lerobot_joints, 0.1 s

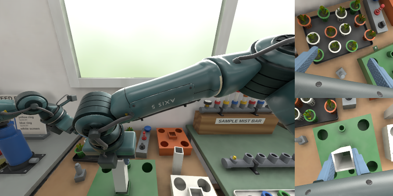R joints 126 0 -99 105 -76 77 103, 349 84 220, 34 0 -94, 0 -100 0, 35. L joints 120 70 -111 109 -81 61 4, 499 284 205, 43 -30 -85, -56 -83 0, 110. Torso joints 263. Base. Head 0 20. Camera 122 0 502, 94 0 -34, 0 -100 0
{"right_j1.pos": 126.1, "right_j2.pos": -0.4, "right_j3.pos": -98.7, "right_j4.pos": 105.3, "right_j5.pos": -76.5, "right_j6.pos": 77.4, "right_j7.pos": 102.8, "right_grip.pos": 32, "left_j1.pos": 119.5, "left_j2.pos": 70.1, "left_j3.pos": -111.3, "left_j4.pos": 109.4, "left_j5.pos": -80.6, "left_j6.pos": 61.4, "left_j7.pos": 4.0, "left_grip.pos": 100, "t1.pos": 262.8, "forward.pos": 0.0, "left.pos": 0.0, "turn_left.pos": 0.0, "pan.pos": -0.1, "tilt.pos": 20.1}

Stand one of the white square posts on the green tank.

{"right_j1.pos": 125.3, "right_j2.pos": -0.8, "right_j3.pos": -100.0, "right_j4.pos": 106.6, "right_j5.pos": -78.4, "right_j6.pos": 76.0, "right_j7.pos": 104.1, "right_grip.pos": 0, "left_j1.pos": 119.6, "left_j2.pos": 70.1, "left_j3.pos": -111.3, "left_j4.pos": 109.4, "left_j5.pos": -80.6, "left_j6.pos": 61.4, "left_j7.pos": 4.1, "left_grip.pos": 100, "t1.pos": 262.8, "forward.pos": -0.2, "left.pos": 0.0, "turn_left.pos": 0.0, "pan.pos": -0.1, "tilt.pos": 20.2}
